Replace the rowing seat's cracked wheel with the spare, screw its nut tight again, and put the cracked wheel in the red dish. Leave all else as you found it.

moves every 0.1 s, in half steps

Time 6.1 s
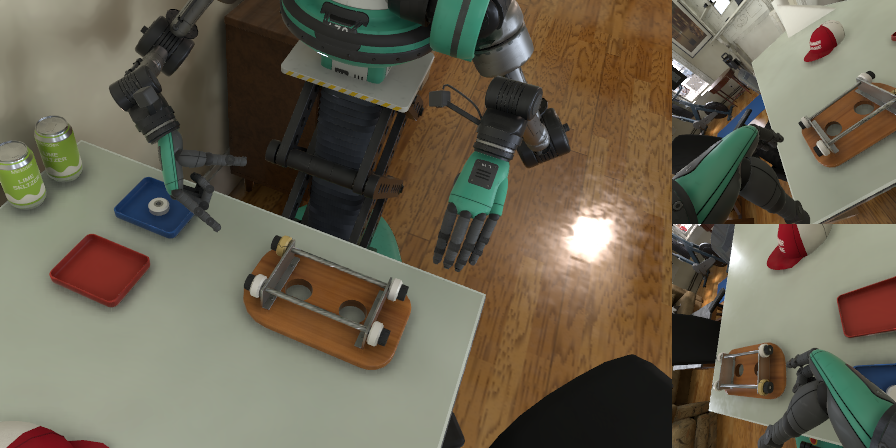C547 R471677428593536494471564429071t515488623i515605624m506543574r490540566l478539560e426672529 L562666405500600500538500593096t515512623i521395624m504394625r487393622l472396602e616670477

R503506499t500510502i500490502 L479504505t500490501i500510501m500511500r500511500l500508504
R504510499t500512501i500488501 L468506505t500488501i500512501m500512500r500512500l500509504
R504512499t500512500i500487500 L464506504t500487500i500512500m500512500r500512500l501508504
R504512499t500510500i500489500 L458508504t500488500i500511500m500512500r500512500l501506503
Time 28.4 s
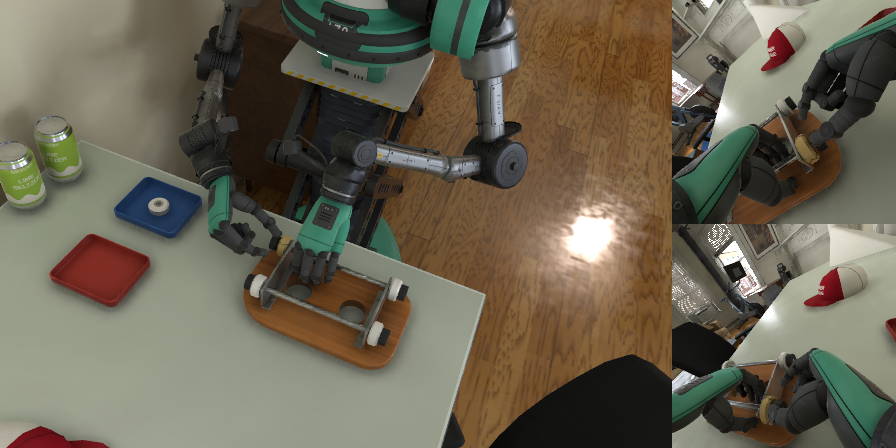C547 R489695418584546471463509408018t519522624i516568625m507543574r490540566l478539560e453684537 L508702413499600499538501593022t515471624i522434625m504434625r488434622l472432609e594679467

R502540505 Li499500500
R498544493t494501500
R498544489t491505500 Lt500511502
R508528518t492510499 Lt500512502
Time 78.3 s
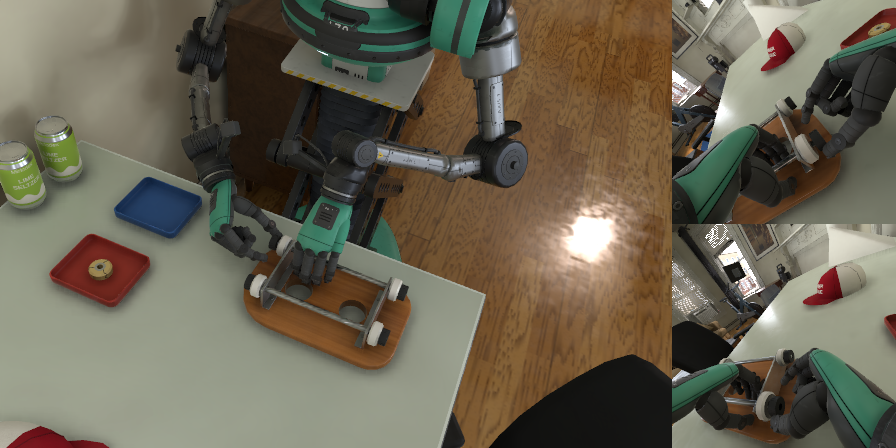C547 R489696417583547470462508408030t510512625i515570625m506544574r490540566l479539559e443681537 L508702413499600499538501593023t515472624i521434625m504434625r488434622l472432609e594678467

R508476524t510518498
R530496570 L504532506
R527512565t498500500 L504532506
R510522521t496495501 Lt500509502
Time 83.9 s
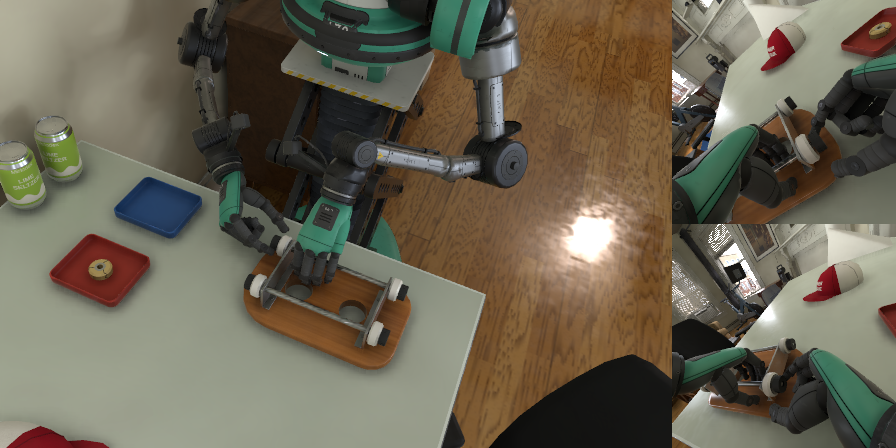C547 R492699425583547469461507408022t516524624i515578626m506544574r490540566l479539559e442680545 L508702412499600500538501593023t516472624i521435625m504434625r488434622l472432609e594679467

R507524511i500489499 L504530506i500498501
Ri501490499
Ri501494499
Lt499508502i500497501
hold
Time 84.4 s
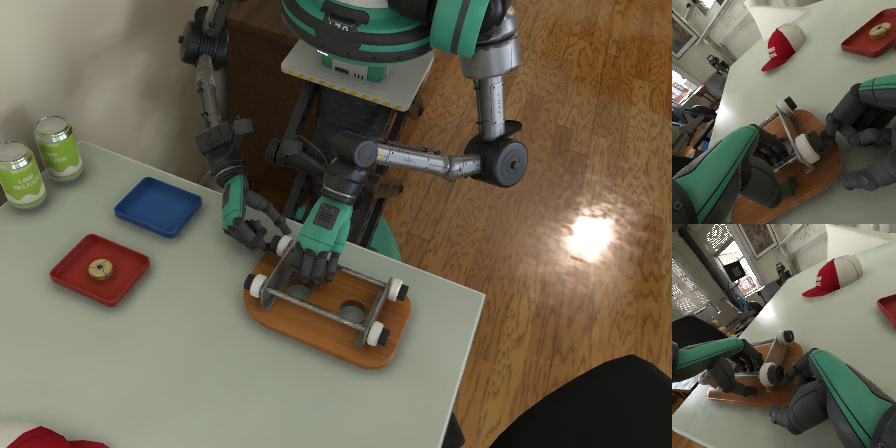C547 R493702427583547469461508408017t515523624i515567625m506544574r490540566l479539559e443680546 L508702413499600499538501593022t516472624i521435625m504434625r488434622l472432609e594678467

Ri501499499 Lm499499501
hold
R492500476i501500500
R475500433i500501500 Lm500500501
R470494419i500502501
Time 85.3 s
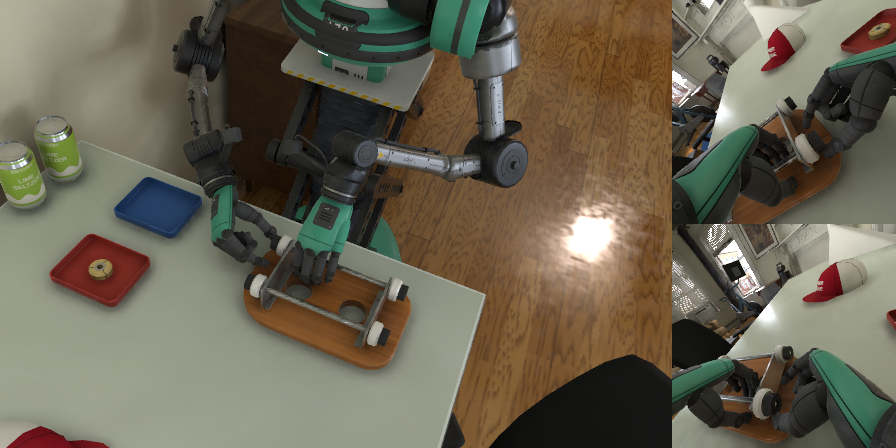C547 R490699417583547470462508408027t508515624i515570626m506544574r490540566l479539559e441680537 L508702413499600499538501593023t515471624i521432625m504434625r488434622l472432609e594679467

R493460485t510512500
R499468502t511516499 Li500501500
R520486550t508518498 L503532503i500502500
R531506573t501506499e504496570
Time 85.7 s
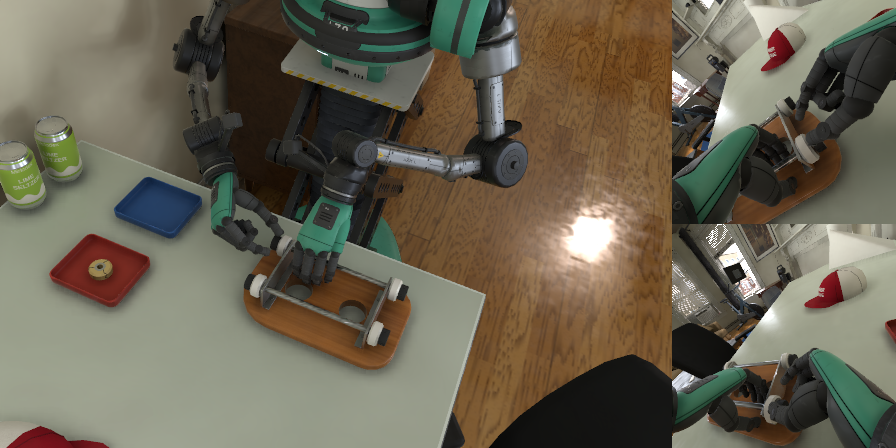C547 R491693420583547469461508408015t519527624i515570626m506544574r490540566l479539559e442680539 L508702412499600499538501593023t515472624i522433625m504435625r488434622l472432609e594678467

R518516543t497497500e499494542
R503526503t496495501e495498507 Li499502500
R500540494i499495499e497500497
R502548501i499494499e499500502 Lm501499500
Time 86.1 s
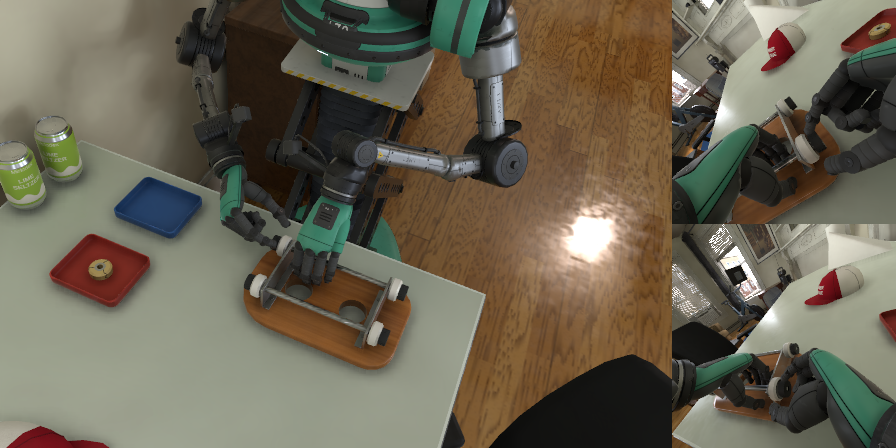C547 R493696425583546468461507408021t516524625i516577626m506544574r490540566l479539559e441680544 L508702413499600499538501593023t515472624i521434626m504435625r488434622l472432609e594679467

R507546511t499499500
R499530491i500488499 L504530506
R480516444i500488499
R469498421i500493499
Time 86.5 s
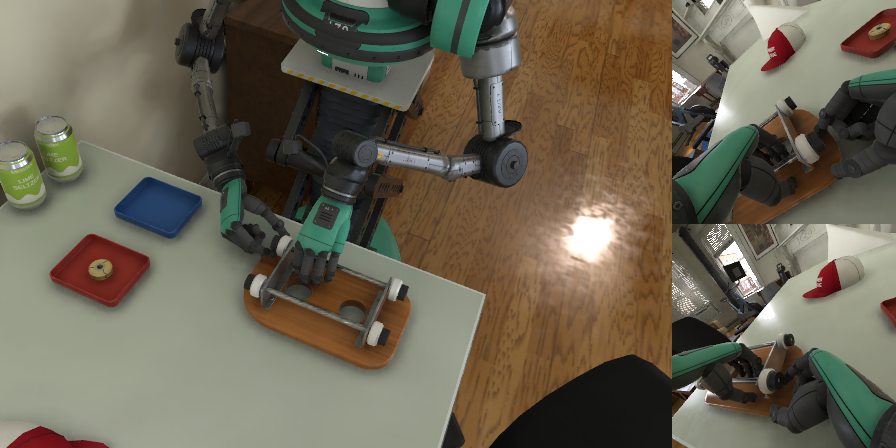C547 R492702422583547469462508408017t515523625i515568625m506544574r490540566l479539559e441680541 L508702413499600499538501593023t515471624i521434626m505434625r488434622l472432609e594679467

R479486452i500501500
R495474492i500504501 Li500501499m499500500
R499464502t505507499
R499458496t508508499i500502500
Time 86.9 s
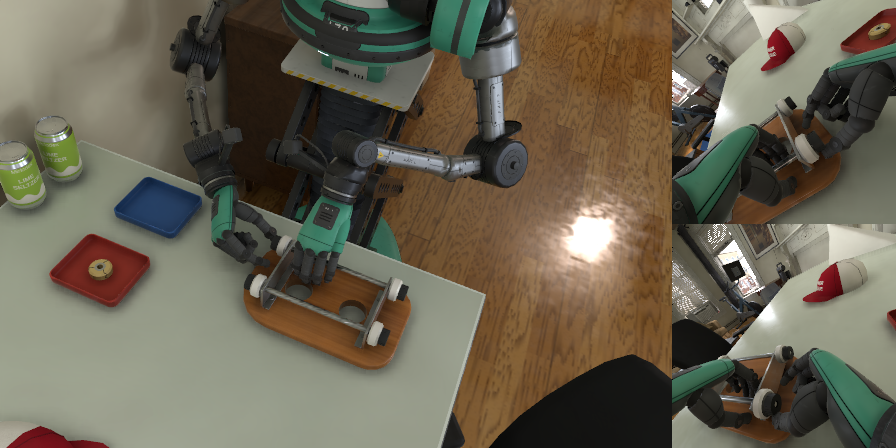C547 R490699417583547470462508408026t507516625i515569626m506544574r490540566l479539559e440680536 L508702413499600500538501593022t515471624i521435625m504434625r488434622l472432609e594679467

R492458486t511511499 Li500499500
R499466502t512516499 L503532503i500499501
R520486550t508517498
R531506573t500504500 Lt499510501
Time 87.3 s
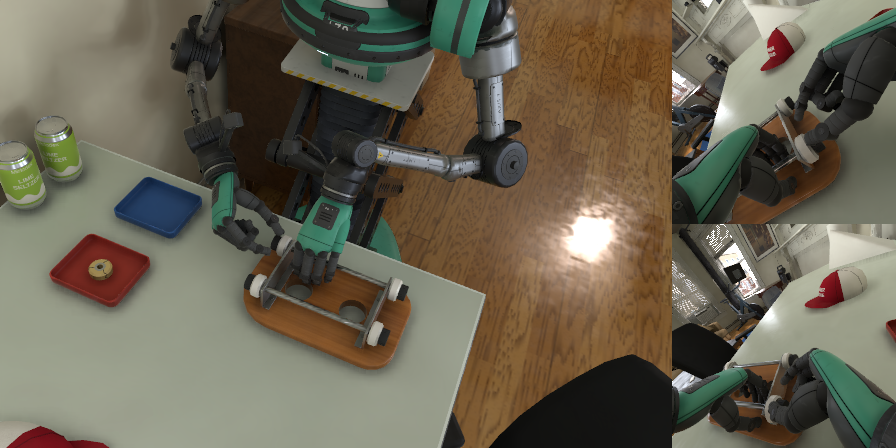C547 R491693420583547469461508408014t519527623i515570625m506544574r490540566l479539559e440680539 L508702413499600500538500593022t515471624i521435625m504434625r488434622l472432609e594678467

R516518542t497497501
R503528503t496495501 L505530504
R500542494
R502546501i499495499 L505532504i501499500
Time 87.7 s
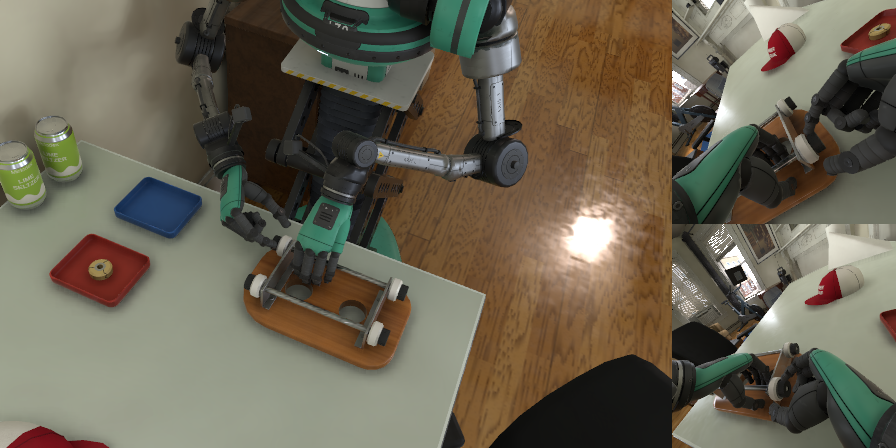C547 R493696425583546468461507408022t516524624i516578626m506544574r490540566l479539559e441680544 L508702413498600499538501593022t515472624i521435625m504435625r488434622l472432609e594678467

R507544511i498490499 Lt499509502m501499501
R501530492i499488499
R480518444i501488499 Lt499508502
R468498420i501494499 L502530505i500498500
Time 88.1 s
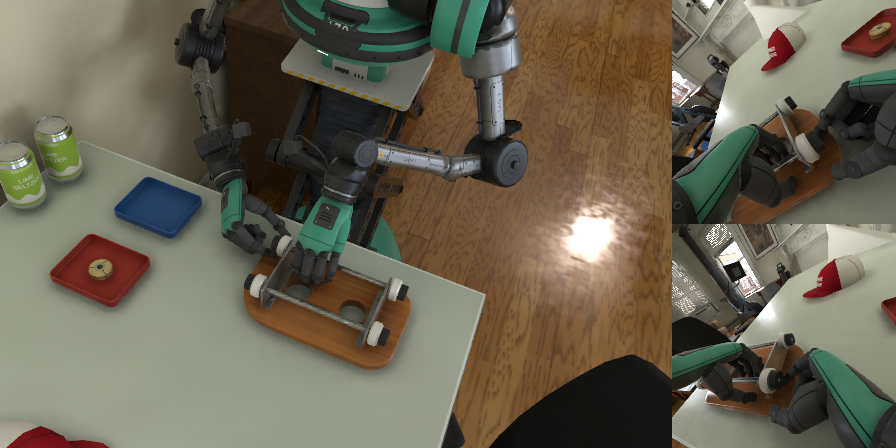C547 R492703422583547469462508408017t515523624i515567625m506544574r490540566l479539559e441680541 L508702413499600499538501593022t516471624i522434625m505434625r488434622l472432609e594678467

R479484452i500502500 Lt498509502
R496474492 L502532505i500499501
R501462503t505506500i500504501
R498458495t508507499 L502530505m499499501
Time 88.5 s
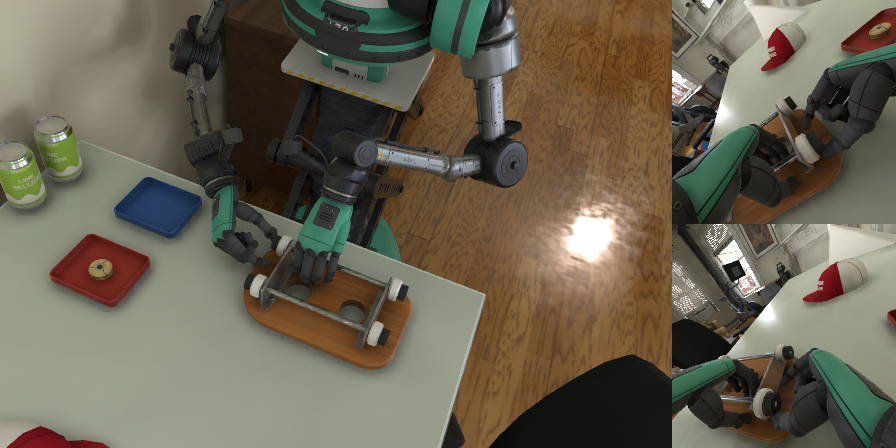C547 R490700417583547470462508408024t508517625i515569625m506544574r490540566l479539559e440680536 L508702413499600499538501593023t516472624i521434625m505434625r488434622l472432609e594679467

R492458486t510510499i500501500 Li499500500
R499464502t514514499
R518480549t512519499
R529506572t502507499
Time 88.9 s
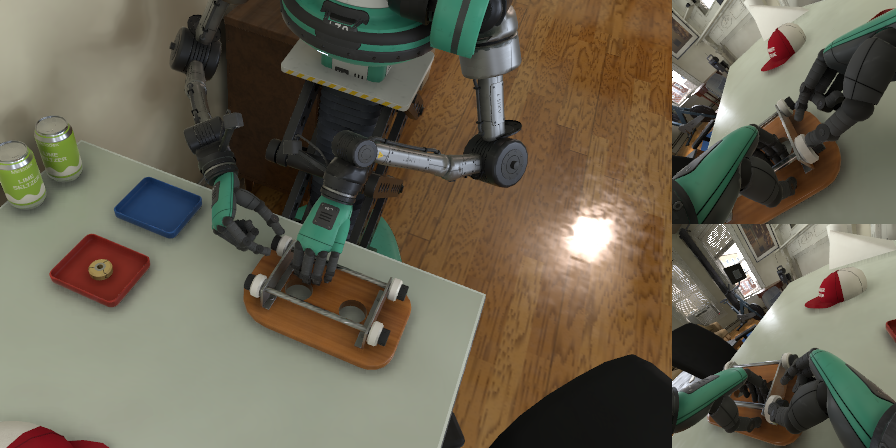C547 R491693420583547469461508408015t519527624i515570625m506544574r490540566l479539559e440680539 L508702413499600499538501593023t515472624i521434625m504435625r488434622l472432609e594678467

R518518543t497498500
R503528503t496495501
R500540494t497496501
R502548501i499495499 Li501500500m501499501
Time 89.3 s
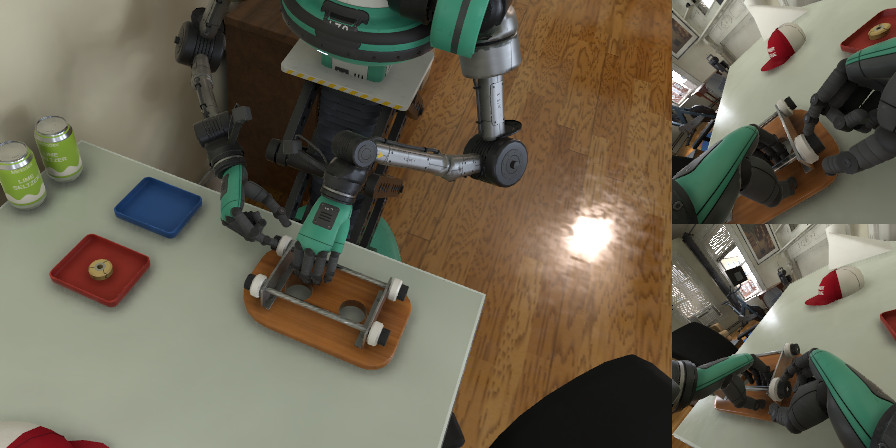C547 R493695425583546468461506408019t516524624i517573626m506544574r490540566l479539559e441679544 L508702413499600499538501593023t515472624i521434625m504434625r488434622l472432609e594678467

R507554511t499499500
R501540492i498489499
R478516443i499489499
R469498423i500496500 Lm500498501
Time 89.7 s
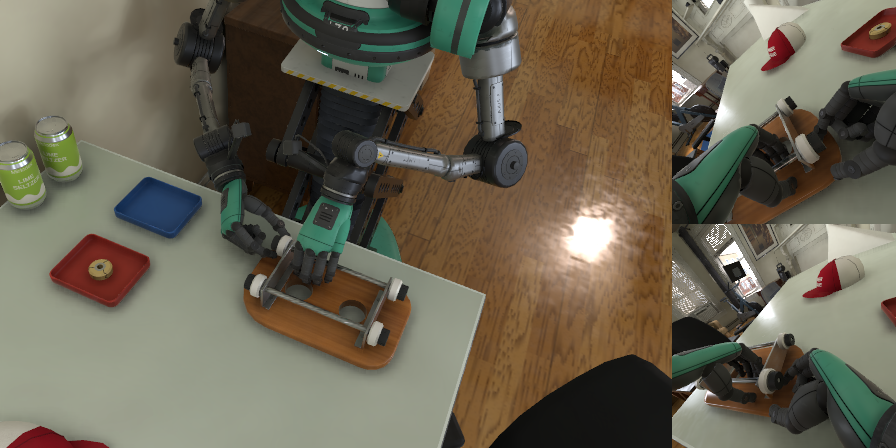C547 R492703422583547469461508408018t515523624i515568625m506544574r490540566l479539559e440680541 L508702413499600499538501593023t515472624i521434625m504434625r488434622l472432609e594679467

R481484453i500501500 Li500501500
R500476500495500502500i500503500
R509472527480500508500t504507499
R512478532468500512500t507507500
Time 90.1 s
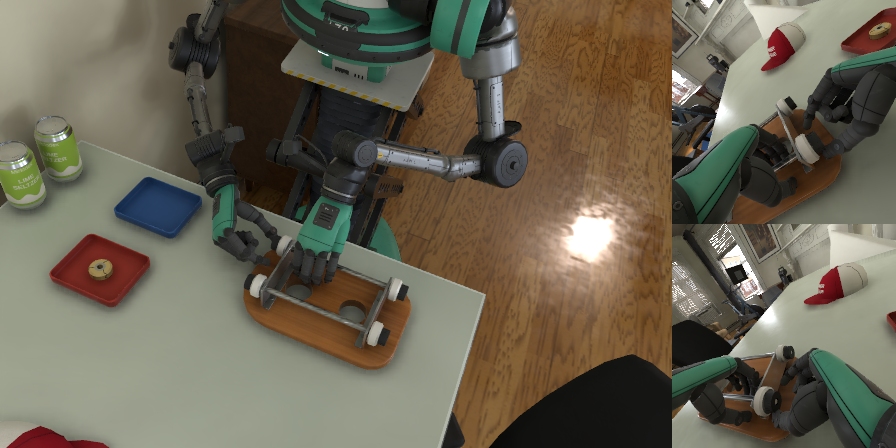C547 R491699419582547467462502408022t510519624i515570625m506544574r490540566l479539559e439679539 L508702413499600499538501593023t515472624i521434625m504435625r488434622l472432609e594679467

R508490520465502515500t507507500
R504500508470502512500t504504500 Li499501500
Rt500499500
hold
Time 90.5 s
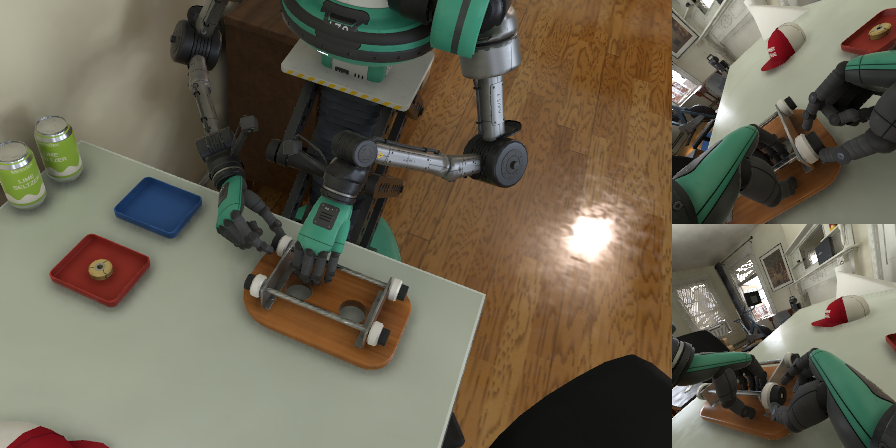C547 R492697421578546457462480410017t517525624i515570625m506544574r490540566l479539559e439678544 L508702413499600499538501593023t515472624i521434625m504435625r488434622l472432609e594679467

Rt498498500 Lm499498501
L505532504
hold
Lt500508502
Li501501500
Lm500497501
hold
R501504496500498500500 Lt500509502
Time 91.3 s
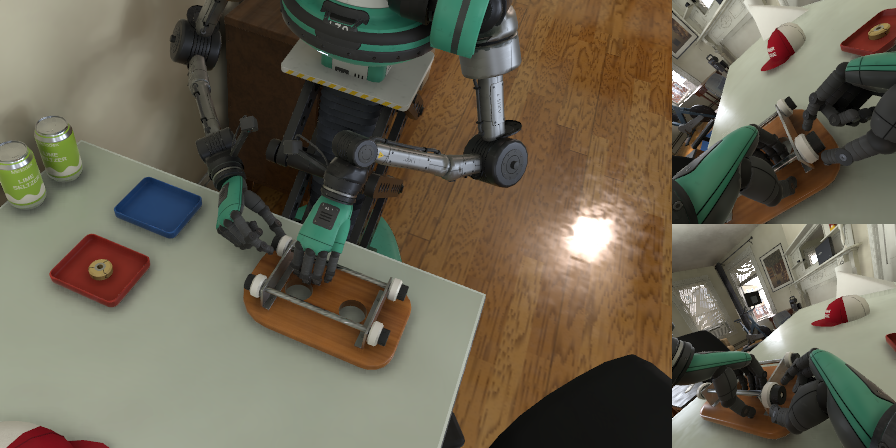C547 R492698421578546457462481410019t515523624i515570625m506544574r490540566l479539559e439678544 L508702413499600499538501593022t515471624i521434626m504434625r488434622l472432609e594678467

R501506496t500502500i500499500 Lm500498501
Rt500505500i500496500
R499502497
Rt500505500i500496500
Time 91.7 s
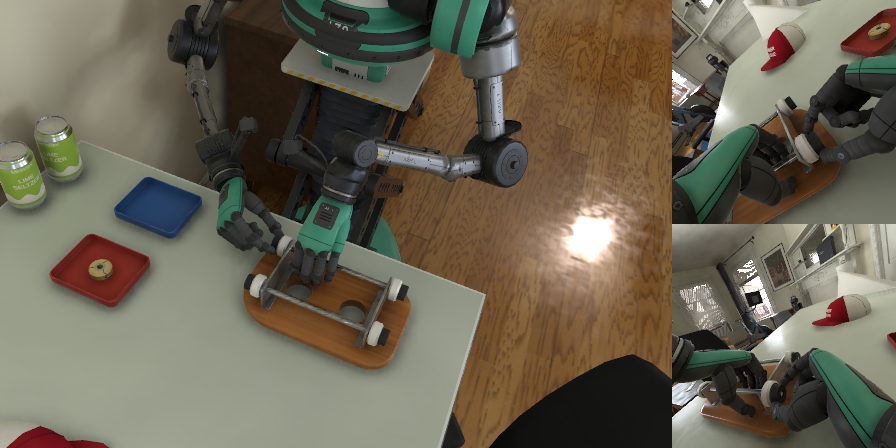C547 R492698421578546458463481409014t515527624i515567625m506544574r490540566l479539559e438678543 L508702413499600500538501593022t515471624i521434626m504434625r488434622l472432609e594678467

Rt500502500i500496500
Rt500499500i500496500 Lt500510502i499501500
Rt501507499i501495499
Rt502521493i503482494m500500498r500500498l500501498
Rt503527490i504477491m500500497r500500497l501500497
Ri504477491m500500497r500500497l501501497 Lt500510501
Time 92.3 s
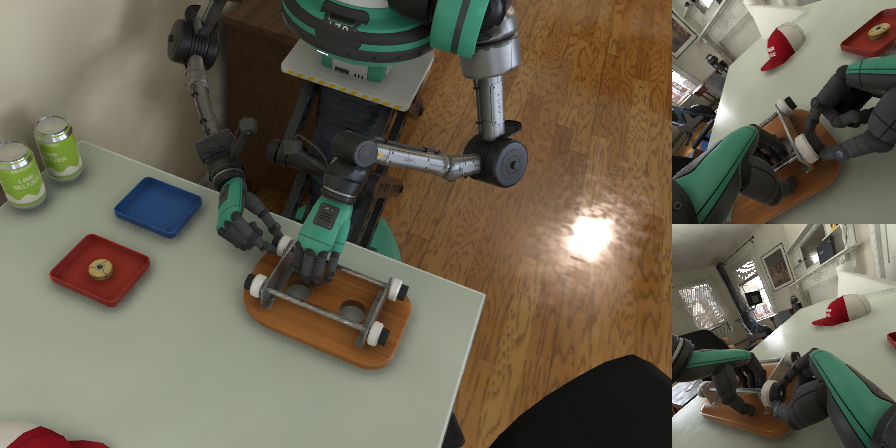C547 R492698421578546458463481409009t515530624i516564625m506544572r490540564l479539557e438678543 L508702413499600500538501593022t515471624i521435626m504434625r488434622l472432609e594679467

Rt502526490i504475490m500500497r500500497l501501498
Rt503528489i504473489m500500497r500500497l500500498 Lt500511501m501498501
Rt503532486i505470486m500500497r500500497l500500498
Rt504534485i506468485m500500497r500500497l500500498 Li500499500
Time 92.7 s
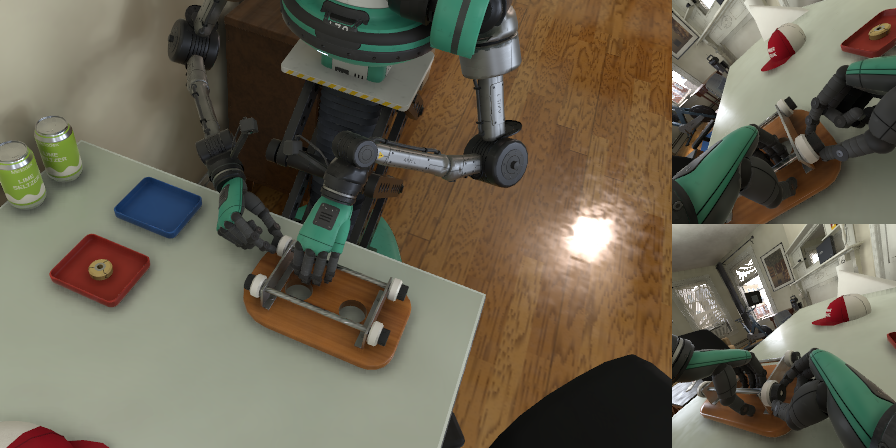C547 R492698421578546458463481409009t515530624i515564625m506544568r490540561l479540555e438678543 L508702413499600499538501593022t515472624i521436625m504435625r488434622l472432609e594679467

Rm500500497r500501497l500501498 Lt500509502
R499498497502500501500t505539480i507463480m500500497l500501498
R499498496510498497500t506542478i508461478m500500497r500501498l500501498 Lm499498501
R498498495517498494500m500501498 Lt499509502i500499500
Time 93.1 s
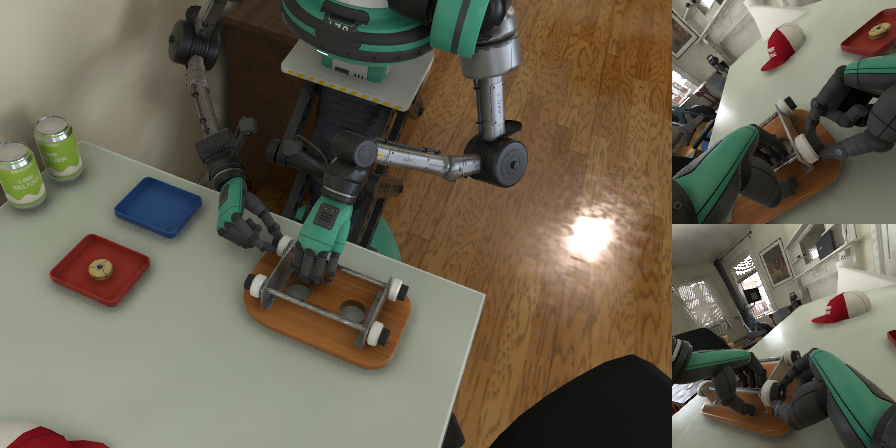C547 R492698421579546459463483409008t514531624i515564625m506544564r490541558l478541552e438678543 L508702413499600499538501593022t515472624i521435625m505434625r488434622l472432609e594678467

R498498495522500491500m500501498r499501499l500501499
R498498495525500490500 Li501498500
R498500495525500490500
R498500495525500490500t510542478i508462479r500502499
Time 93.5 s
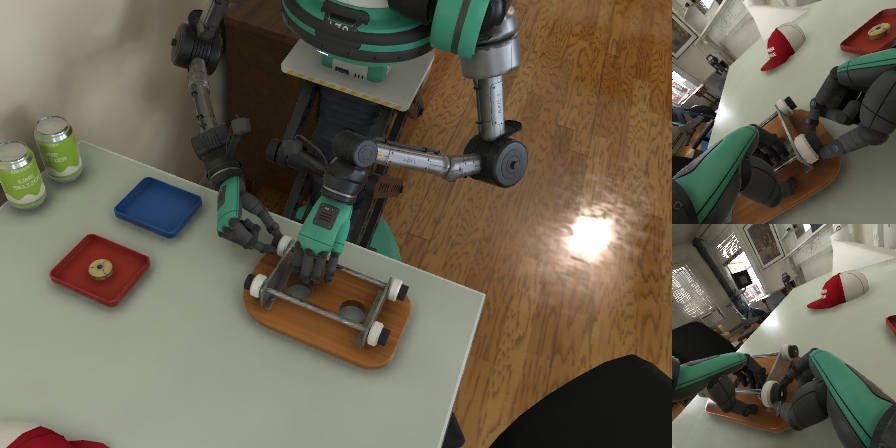C547 R492698421582547467462500407008t511530624i515563624m507545562r490542557l478542551e440679541 L508702413499600499538501593023t515472624i521434625m504434625r488434622l472432609e594678467

R497500497528500489500e492498480
R497498497528498489500 Li500500501
R496498494527498491500
R496498494525498490500 Lm500498502
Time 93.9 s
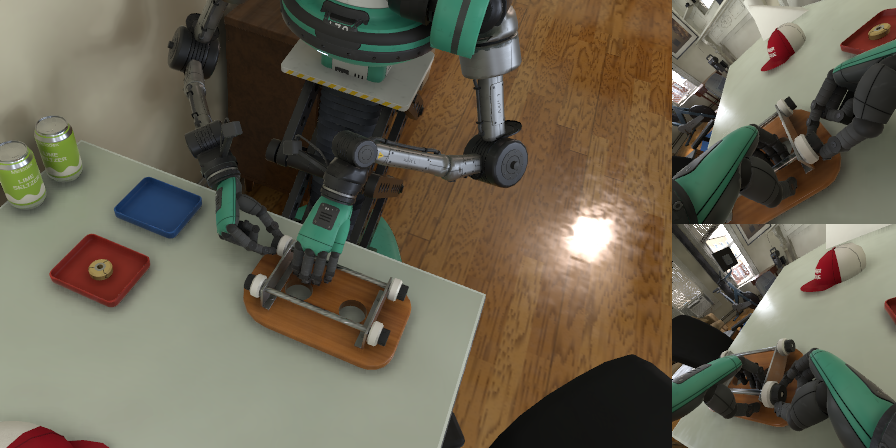C547 R492698421585546476463521410008t510530624i516562624m507545562r490543556l478542551e439679537 L508702413499600499538501593023t515472624i522434626m504434625r488434622l472432609e594678467

R497498497520498492500t513542478i507464481
R497498497515498495500 Li499500500
R497498497510500495500t515543477 Lt500508502
R497498497510500495500
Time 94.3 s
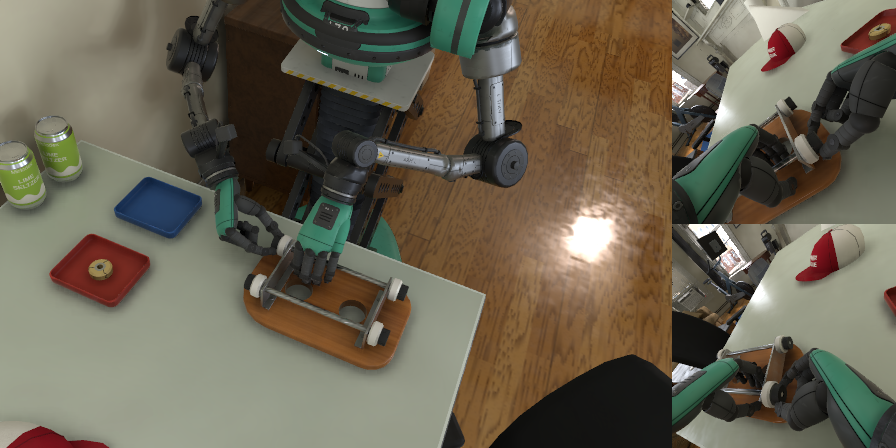C547 R492698421587545479463531412008t509530624i516562624m507545562r490543556l478542551e438679535 L508702413499600499538501593023t515472624i521434626m504434625r488434622l472432609e594678467

R497498497510498495500
R498498495510498495500
R497498497510498497500
R497498497510498497500t516543477
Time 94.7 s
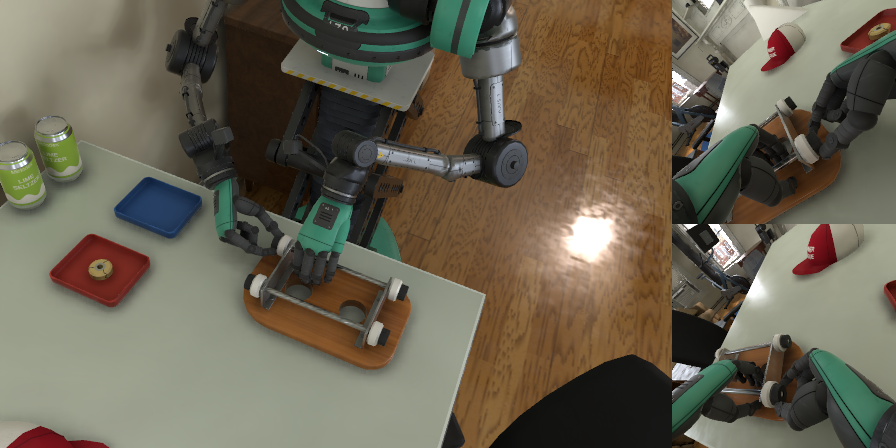C547 R492698421588544482464537414008t509530624i516562624m507545562r490543556l478542551e438679533 L508702413499600499538501593022t515472624i521434626m504434626r488434622l472432609e594678467

R498498495510498495500
R498498495510498495500 Li500499500m499498501
R498496495508498495500t517543476 Lt499509502
R498496495508500495500
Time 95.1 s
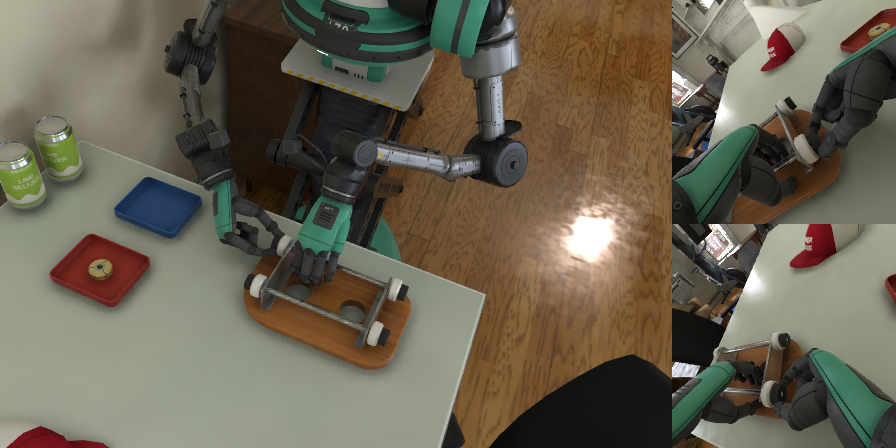C547 R492698421589542485466542416009t510530624i516562624m507545562r490543556l478542551e438679531 L508702413499600499538501593023t515471624i521434625m504434626r488434622l472432609e594678467

R496496494510500495500 Lm500498501
R496498494510498495500
R501502498497500501500 Li500501500
R501504498
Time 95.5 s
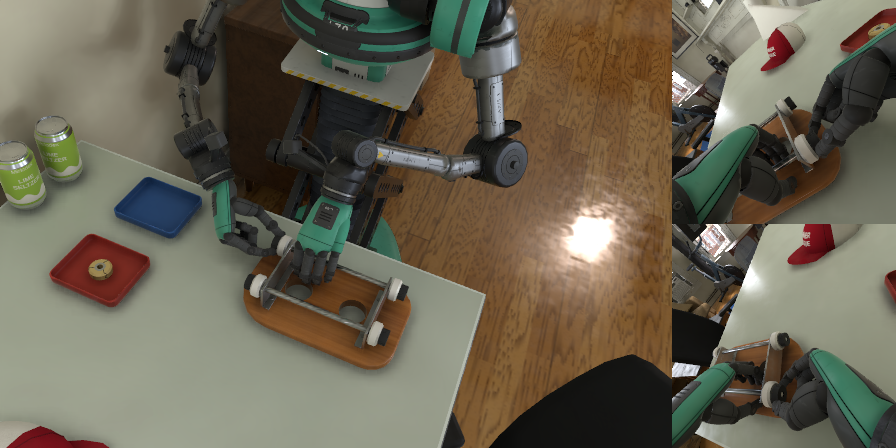C547 R492698421589542485465543417009t514530624i516563624m507545562r490543556l478542551e438679530 L508702413499600500538501593022t515471625i521434626m504434626r488434622l472432609e594678467

Lt500510501
hold
hold
R501502496505500498500
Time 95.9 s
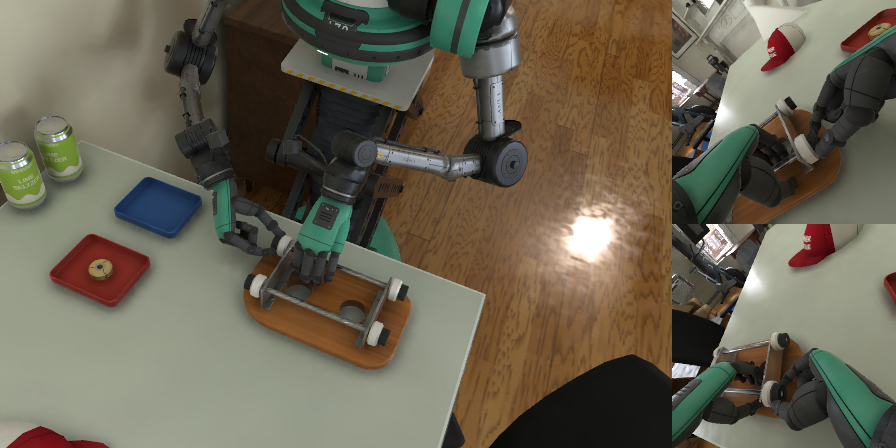C547 R492698421589542485466543417009t514530624i516563624m507545562r490543556l478542551e438679531 L508702413499600499538501593022t515472624i521435625m504434625r488434622l472432609e594678467

R499502496512500496500t514543476 Li501499500
R500502494517500494500
R500502494520500492500 Lm500498501
R499502496517500494500
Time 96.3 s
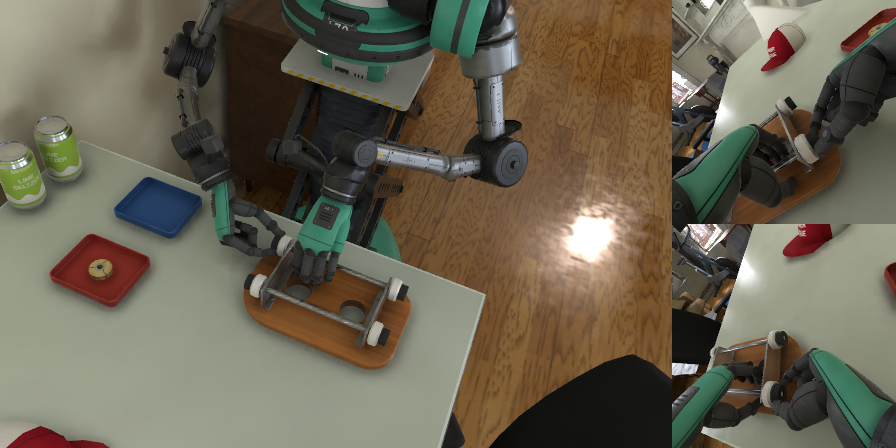C547 R492698421591540489467552421009t514530624i516563625m507545562r490543556l478542551e438679529 L508702413499600499538501593023t515472624i521434625m504434625r488434622l472432609e594678467

hold
R501502496505498498500 Lm500499501
R499502497500500500500
Li499499500
